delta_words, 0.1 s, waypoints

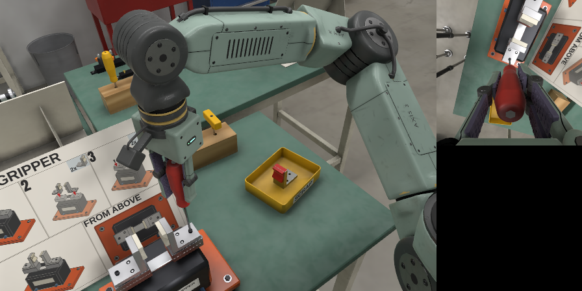R -95 413 360, -1 100 0, -81 -1 58, 26. Base. Camera 697, -5 67 74, 100 8 0

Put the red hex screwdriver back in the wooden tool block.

R up 15 away 5 ccw 1 close 10 B499500500
